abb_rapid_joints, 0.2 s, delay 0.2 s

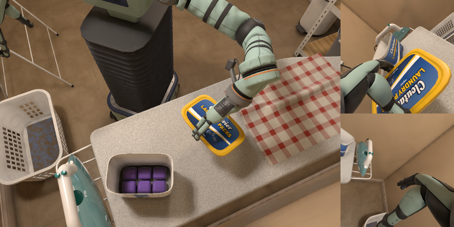R joints 140 48 -89 102 -114 97 -126, 467 2 1169, 0 0 -100, 100 0 0, 81, tips 13 -10 103, 18 89 104, 3 90 105. L joints 9 73 32 95 126 -108 6, 429 513 990, -1 1 -100, -86 51 2, 81, tips 13 22 97, 18 -101 97, 3 -101 98. Torso joints 199. Camera 712 513 1600, -40 -18 -90, -37 93 -2
T_ROB_R: MoveAbsJ [140.4,48.0,-88.5,102.2,-113.9,97.3,-125.6], vmax, fine, tool0;
T_ROB_R: g_MoveTo 80.6;
T_ROB_R: Set_thumb [12.6,-10.3,103.3];
T_ROB_R: Set_index [17.8,89.0,104.3];
T_ROB_R: Set_middle [3.4,89.6,105.3];
T_ROB_L: MoveAbsJ [9.2,72.9,32.1,94.5,126.3,-108.3,6.0], vmax, fine, tool0;
T_ROB_L: g_MoveTo 80.6;
T_ROB_L: Set_thumb [12.6,21.8,96.5];
T_ROB_L: Set_index [17.9,-100.8,96.9];
T_ROB_L: Set_middle [3.3,-101.0,98.0];
Set_torso [198.8];

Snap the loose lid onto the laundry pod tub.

T_ROB_R: MoveAbsJ [140.3,48.0,-88.5,102.3,-113.9,97.2,-125.5], vmax, fine, tool0;
T_ROB_L: MoveAbsJ [21.6,80.3,16.7,96.6,114.8,-97.2,25.6], vmax, fine, tool0;
T_ROB_L: Set_thumb [12.6,19.8,97.5];
T_ROB_L: Set_index [18.0,-97.0,98.7];
T_ROB_L: Set_middle [3.3,-98.0,100.1];
